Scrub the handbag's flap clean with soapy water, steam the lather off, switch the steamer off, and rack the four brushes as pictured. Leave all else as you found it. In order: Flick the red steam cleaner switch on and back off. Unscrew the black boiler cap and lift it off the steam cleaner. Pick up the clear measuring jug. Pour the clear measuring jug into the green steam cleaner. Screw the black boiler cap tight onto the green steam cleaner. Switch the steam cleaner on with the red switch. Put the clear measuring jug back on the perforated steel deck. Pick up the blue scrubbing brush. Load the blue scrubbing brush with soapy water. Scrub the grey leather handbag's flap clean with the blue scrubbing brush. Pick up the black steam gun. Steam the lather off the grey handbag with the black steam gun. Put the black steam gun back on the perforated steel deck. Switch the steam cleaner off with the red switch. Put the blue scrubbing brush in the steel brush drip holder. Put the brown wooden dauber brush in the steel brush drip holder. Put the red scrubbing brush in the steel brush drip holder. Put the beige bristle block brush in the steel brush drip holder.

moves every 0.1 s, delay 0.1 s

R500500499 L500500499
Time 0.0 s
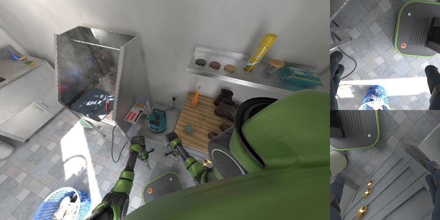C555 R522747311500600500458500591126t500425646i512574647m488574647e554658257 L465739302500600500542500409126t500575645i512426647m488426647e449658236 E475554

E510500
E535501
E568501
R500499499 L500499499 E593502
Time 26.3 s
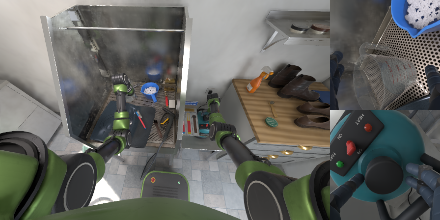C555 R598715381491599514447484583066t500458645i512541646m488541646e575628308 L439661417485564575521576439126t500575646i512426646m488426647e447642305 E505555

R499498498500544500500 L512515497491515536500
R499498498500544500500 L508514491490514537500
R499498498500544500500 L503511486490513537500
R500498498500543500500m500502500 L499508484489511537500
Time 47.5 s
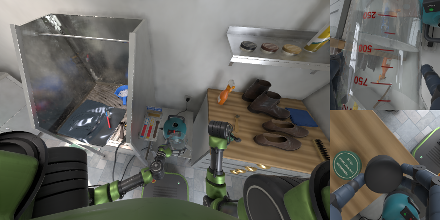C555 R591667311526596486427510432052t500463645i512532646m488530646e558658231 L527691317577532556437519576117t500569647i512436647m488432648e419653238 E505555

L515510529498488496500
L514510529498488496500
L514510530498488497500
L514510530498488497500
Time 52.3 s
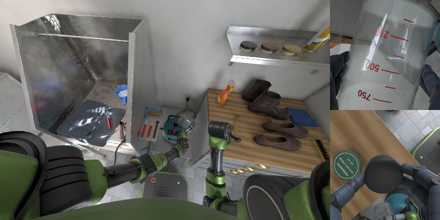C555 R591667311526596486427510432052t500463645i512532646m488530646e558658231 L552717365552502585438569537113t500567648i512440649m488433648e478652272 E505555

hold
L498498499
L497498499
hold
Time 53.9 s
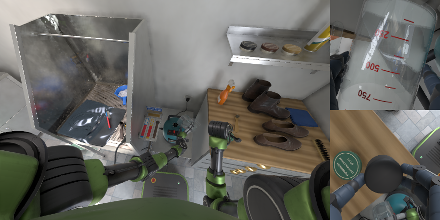C555 R591667311526596486427510432052t500463645i512532646m488530646e558658231 L552719365552495585450579535113t500567647i512440649m488433648e479651273 E505555

L499501499499500494500
L499500499499500494500
L499500500500500495500
L499499499499500496500
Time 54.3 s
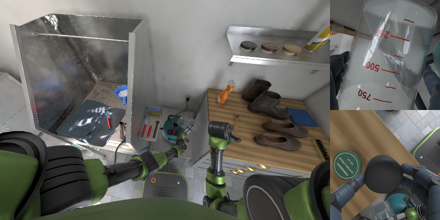C555 R591667311526596486427510432052t500463645i512532646m488530646e558658231 L552720365552493585456583534113t500567647i512440649m488433648e480650274 E505555

L499499499499500496500
L499498499499500496500
L499498499500500496500
L499498500500500496500
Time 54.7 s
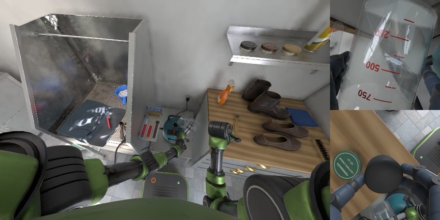C555 R591667311526596486427510432052t500463645i512532646m488530646e558658231 L552720365552492585459585533113t500567647i512441649m488433648e480650274 E505555

L499499500500500496500
L499499500499500496500
L499498499499500496500
L499498499499500496500
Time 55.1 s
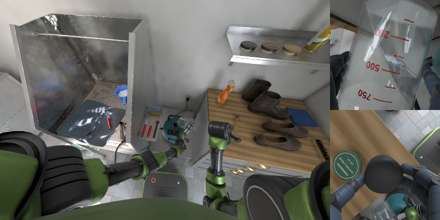C555 R591667311526596486427510432052t500463645i512532646m488530646e558658231 L552720365551490585463587533113t500567647i512441649m488434648e480650275 E505555

L498498499500500496500
L499498499500500496500
L499498499500500496500
L499498499500500496500
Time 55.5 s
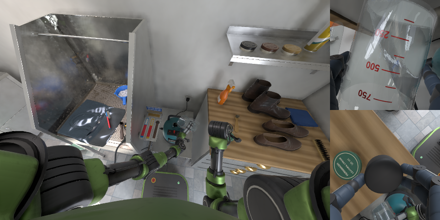C555 R591667311526596486427510432052t500463645i512532646m488530646e558658231 L552720365551489585466589532113t500567647i512441649m488434648e481650275 E505555

L499498499499500496500
hold
L499498500499500497500
L498498500500500496500
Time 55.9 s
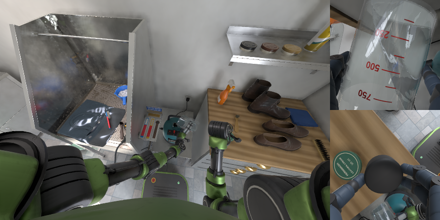C555 R591667311526596486427510432052t500463645i512532646m488530646e558658231 L552720365550488586469590531113t500567647i512441649m488434648e480650275 E505555

L498497500500500496500
L498497499500500496500
L499497499499500496500
L499498499499500496500
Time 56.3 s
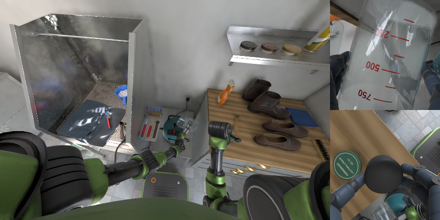C555 R591667311526596486427510432052t500463645i512532646m488530646e558658231 L552720365550486586473591531113t500567647i512441649m488434648e480650275 E505555

L499497499499500496500
L498497500500500496500
L498497500500500496500
L498498500500500496500
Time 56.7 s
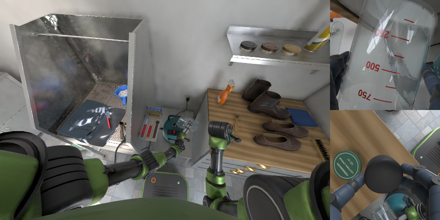C555 R591667311526596486427510432052t500463645i512532646m488530646e558658231 L551719365549484586477593530113t500567647i512441649m488434648e480650275 E505555

L498498499
L498497499499500497500
L498497499499500496500
L498497499499500496500
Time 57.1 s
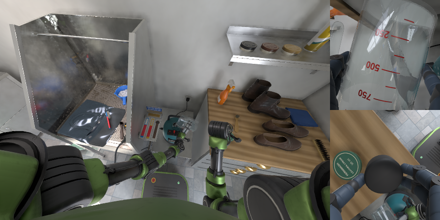C555 R591667311526596486427510432052t500463645i512532646m488530646e558658231 L551719365548484586481594529113t500567647i512441649m488434648e479650275 E505555

L498497499500500496500
L498497500500500496500
L498497500500500496500
L499497500499501496500
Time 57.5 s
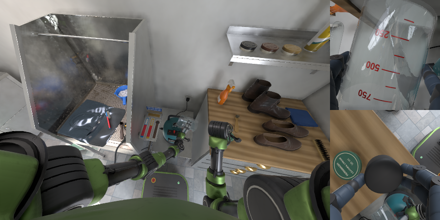C555 R591667311526596486427510432052t500463645i512532646m488530646e558658231 L551719365548482586484595528113t500567647i512441649m488434648e479650275 E505555

L498497499499500496500
hold
L498498499500500498500
hold
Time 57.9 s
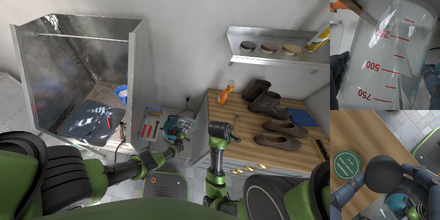C555 R591667311526596486427510432052t500463645i512532646m488530646e558658231 L550718365547481586488595527113t500567647i512441649m488434648e478651275 E505555

hold
hold
hold
hold
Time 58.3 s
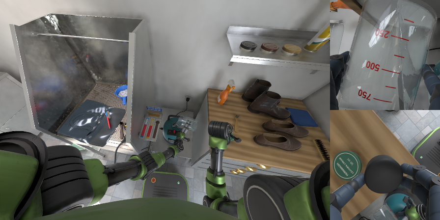C555 R591667311526596486427510432052t500463645i512532646m488530646e558658231 L550718366547481586488595527113t500567647i512441649m488434648e478651275 E505555

hold
hold
hold
hold
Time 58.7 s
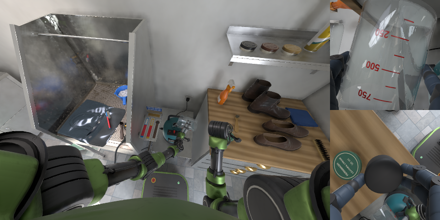C555 R591667311526596486427510432052t500463645i512532646m488530646e558658231 L550718366547481586488595527113t500567647i512441649m488434648e478651275 E505555

hold
hold
hold
hold
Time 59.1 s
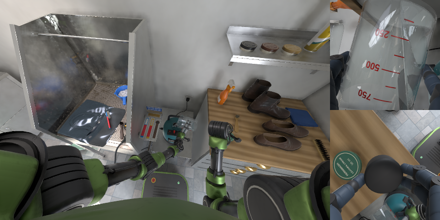C555 R591667311526596486427510432052t500463645i512532646m488530646e558658231 L550718366547481586488595527113t500567647i512441649m488434648e478651275 E505555

hold
hold
hold
hold
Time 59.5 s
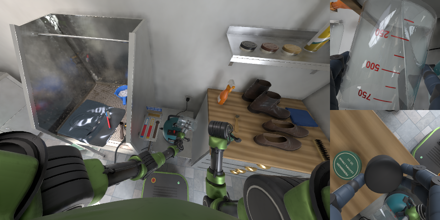C555 R591667311526596486427510432052t500463645i512532646m488530646e558658231 L550718366547481586488595527113t500567647i512441649m488434648e478651275 E505555

hold
hold
hold
hold
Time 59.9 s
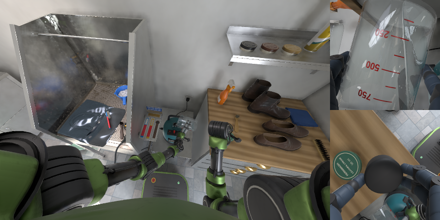C555 R591667311526596486427510432052t500463645i512532646m488530646e558658231 L550718366547481586488595527113t500567647i512441649m488434648e478651275 E505555

hold
hold
hold
hold
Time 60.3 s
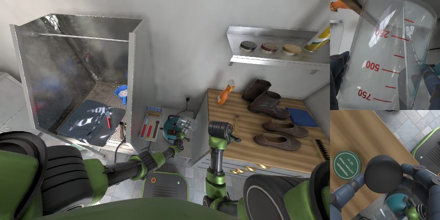C555 R591667311526596486427510432052t500463645i512532646m488530646e558658231 L550718366547481586488595527113t500567647i512441649m488434648e478651275 E505555

hold
hold
hold
hold
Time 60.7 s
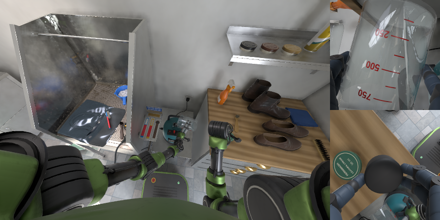C555 R591667311526596486427510432052t500463645i512532646m488530646e558658231 L550718366547481586488595527113t500567647i512441649m488434648e478651275 E505555

Rt500526494i500475492
hold
hold
hold
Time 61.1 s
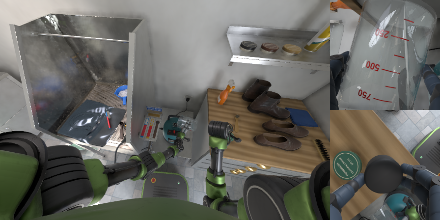C555 R591667311526596486427510432052t500462645i512531646m488530646e558658231 L550718366547481586488595527113t500567647i512441649m488434648e478651275 E505555

hold
hold
hold
hold
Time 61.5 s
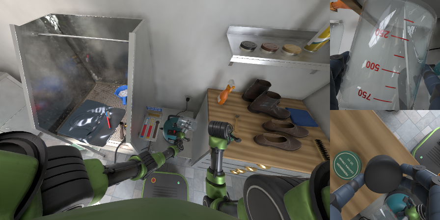C555 R591667311526596486427510432052t500462645i512531646m488530646e558658231 L550718366547481586488595527113t500567647i512441649m488434648e478651275 E505555

hold
hold
hold
hold
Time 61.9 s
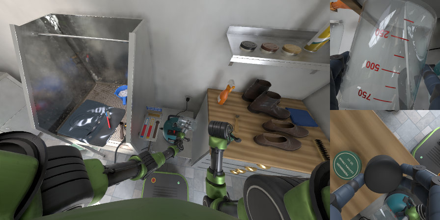C555 R591667311526596486427510432052t500462645i512531646m488530646e558658231 L550718366547481586488595527113t500567647i512441649m488434648e478651275 E505555

hold
hold
hold
hold
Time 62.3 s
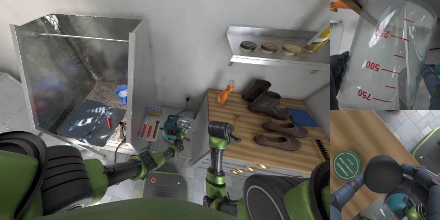C555 R591667311526596486427510432052t500462645i512531646m488530646e558658231 L550718366547481586488595527113t500567647i512441649m488434648e478651275 E505555

hold
hold
L500498500501500502500
L500498501501500505500
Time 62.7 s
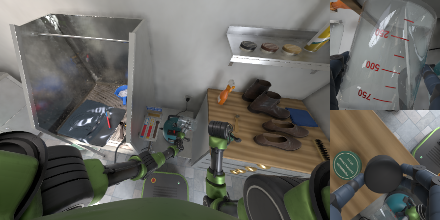C555 R591667311526596486427510432052t500462645i512531646m488530646e558658231 L550718366548481586488595528113t500567647i512441649m488434648e478651275 E505555

L501497501502500510500
L502497500503500514500
L503496499503500516500
L503495498504500517500
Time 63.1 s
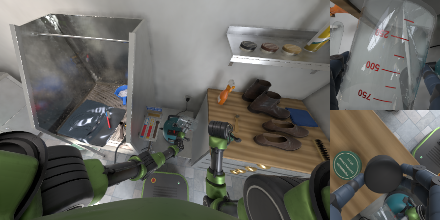C555 R591667311526596486427510432052t500462645i512531646m488530646e558658231 L551718366550486585474592530113t500567647i512441649m488434648e478651274 E505555

L502495498504500517500
L501495498504500518500
L501494499503500518500
L500492499503500517500
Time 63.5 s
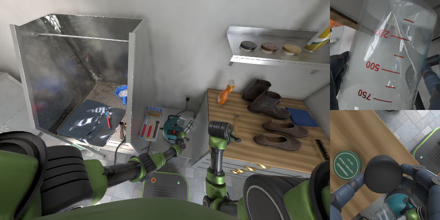C555 R591667311526596486427510432052t500462645i512531646m488530646e558658231 L552717366552493585456583534113t500567647i512440649m488433648e476652272 E505555

L499490499504500517500
L498488499504500517500
L497485499504499518500
L497483499504499518500
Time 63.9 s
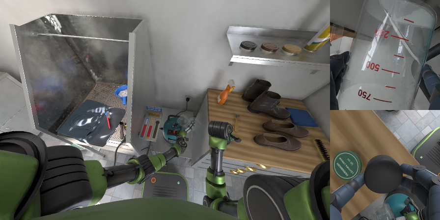C555 R591667311526596486427510432052t500462645i512531646m488530646e558658231 L552714366553499585442573537113t500567647i512440649m488433648e474653270 E505555

L497481498504500518500
L495480496505500518500
L489481486505501515500
L483482475506502512500
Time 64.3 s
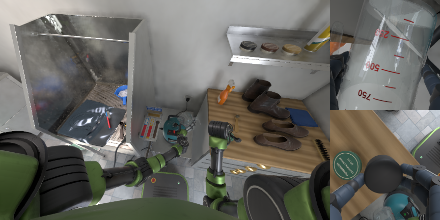C555 R591667311526596486427510432052t500462645i512531646m488530646e558658231 L550708364552507585427555541113t500567647i512440649m488433648e471655266 E505555

L477485465506504508500
R496499502 L474485460507505506500
R482502516502500504500 L474485458506506505500
R465506534504499508500 L475484457506507504500
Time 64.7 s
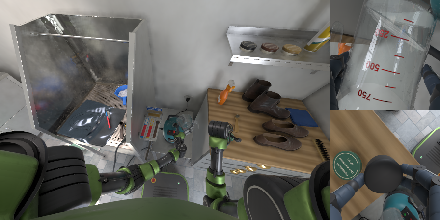C555 R591667311526596486427510432052t500462645i512531646m488530646e558658232 L544704354555507583425546547113t500567647i512440649m488433648e457658257 E505555

R452510547505499512500 L476484457505507504500
R447513552504500513500 L477484458505508504500
R448519552503501513500 L477483457504508505500
R450526551502502512500 L476483457504509505500
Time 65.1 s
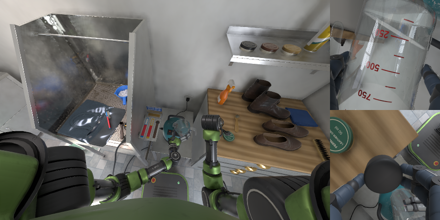C555 R576671327514599491427504432052t500462645i512531646m488530646e559659246 L536699340562506578426539555113t500567647i512440649m488433648e441658248 E505555

R454535548501503511500 L476482457504509505500
R458542546500505510500 L476482458504509505500
R459547544500506509500 L476482459503510505500
R460549543500507507500 L476482459503510505500
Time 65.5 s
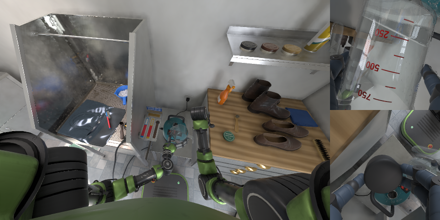C555 R561683343502600491424495435052t500462645i512531646m488530646e557657258 L529693326569507572430532564113t500567647i512440649m488433648e425655242 E505555

R459550542500507506500 L476481459503511505500
R457550540500507506500 L475480459503511506500
R456549539500508506500 L475480460502512506500
R454549538500509505500 L474480460502513506500
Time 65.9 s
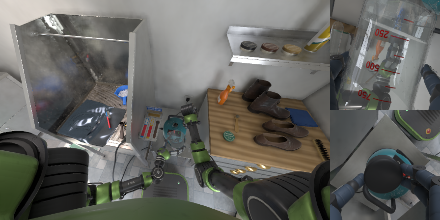C555 R545702359493599490419488442052t500462645i512531646m488530646e553654270 L520687310578511562437525574113t500567647i512440649m488433648e409649240 E505555

R453548536501509505500 L474480461502514506500
R454546532502509505500 L474479461502514506500
R466532522 L474478462501515507500
R482517511 L476479464501514507500
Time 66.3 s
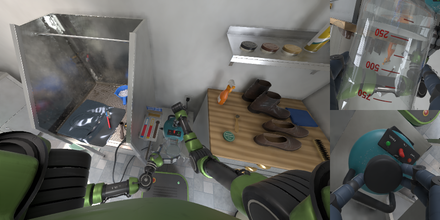C555 R531716369488599491415485450052t500462645i512531646m488530646e547648284 L512681299585516551447520582113t500567647i512440649m488433648e392639244 E505555

L483485474501511505500
L492491485
hold
hold
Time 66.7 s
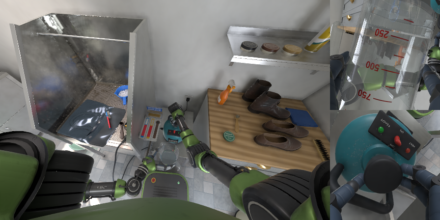C555 R529718371486599492414484451052t500462645i512531646m488530646e546647285 L507677291589520541456517588113t500567647i512440649m488433648e385632249 E505555

hold
hold
R500506500
R499512501
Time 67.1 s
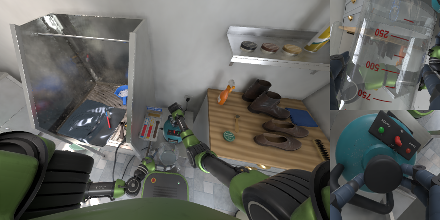C555 R528719371486599492414484451052t500462645i512531646m488530646e546647285 L507677291589520541456517588113t500567647i512440649m488433648e384632249 E505555

R498517502
R498518502
R499515502
R500511501
